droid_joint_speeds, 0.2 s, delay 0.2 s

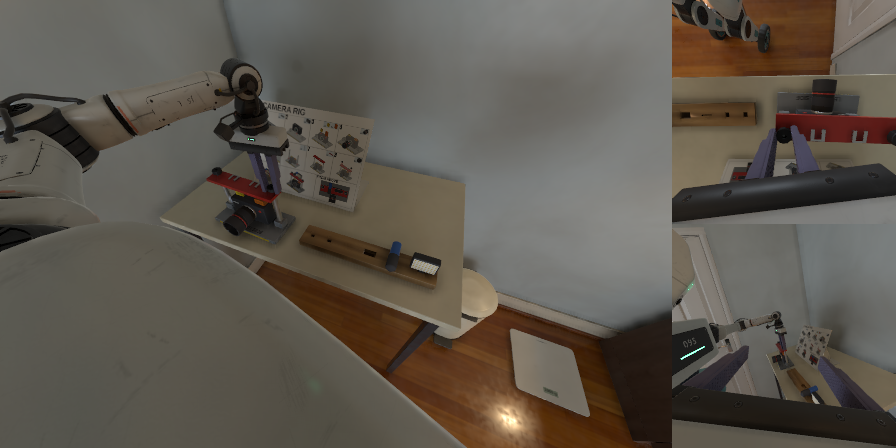R joints 32 40 1 101 -54 85 -29, 434 -165 1195, 2 100 -7, 94 -4 -34, 128. L joints 71 82 -67 96 -92 94 -142, 409 491 969, 1 0 -100, -40 92 -1, 26. Torso joints 394. Base. Head 38 48. Camera 132 49 1362, 53 41 -74, 62 -79 0

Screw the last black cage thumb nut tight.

[0.00, 0.00, 0.00, 0.00, 0.00, 0.00, 0.00, 0.00, -0.01, 0.01, 0.01, 0.01, 0.01, 0.00, -0.27, 1.00, 0.000, 0.000, 0.000, 0.00, 0.00, 0.00]
